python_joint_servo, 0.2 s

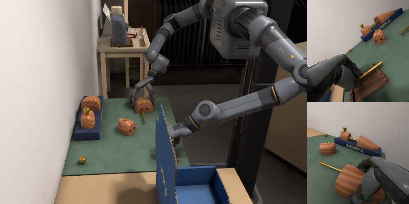R joints 49 45 -76 104 -155 42 -90, 464 42 29, -6 42 -91, 99 14 0, 78, tips 17 -1 124, 28 94 125, 6 94 125, -17 93 121. L joints -44 58 -5 118 1 -20 55, 377 427 28, 19 1 -98, -98 -7 -19, 3, tips 16 -37 124, 24 -56 125, 6 -56 125, -13 -40 63. Torso joints 713. Base. Camera 474 1337 703, -4 -89 -46, -100 4 2
right.servo_j([0.853, 0.786, -1.326, 1.819, -2.700, 0.742, -1.571])
right.gripper.move(0.078)
right.move_thumb(0.017, -0.001, 0.124)
right.move_index(0.028, 0.094, 0.125)
right.move_middle(0.006, 0.094, 0.125)
right.move_ring(-0.017, 0.093, 0.121)
left.servo_j([-0.772, 1.007, -0.084, 2.056, 0.013, -0.350, 0.957])
left.gripper.move(0.003)
left.move_thumb(0.016, -0.037, 0.124)
left.move_index(0.024, -0.056, 0.125)
left.move_middle(0.006, -0.056, 0.125)
left.move_ring(-0.013, -0.040, 0.063)
torso.move(0.713)
base.move(0.000, 0.000, 0.000)

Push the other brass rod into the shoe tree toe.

right.servo_j([0.853, 0.782, -1.326, 1.817, -2.701, 0.743, -1.570])
right.gripper.move(0.063)
right.move_thumb(0.018, 0.013, 0.124)
right.move_index(0.028, 0.087, 0.126)
right.move_middle(0.006, 0.091, 0.125)
right.move_ring(-0.017, 0.091, 0.121)
left.servo_j([-0.795, 1.029, -0.060, 2.114, 0.025, -0.389, 0.969])
left.gripper.move(0.000)
left.move_thumb(0.018, -0.050, 0.119)
left.move_index(0.023, -0.048, 0.123)
left.move_middle(0.006, -0.051, 0.122)
left.move_ring(-0.013, -0.040, 0.060)
base.move(0.000, 0.000, 0.001)
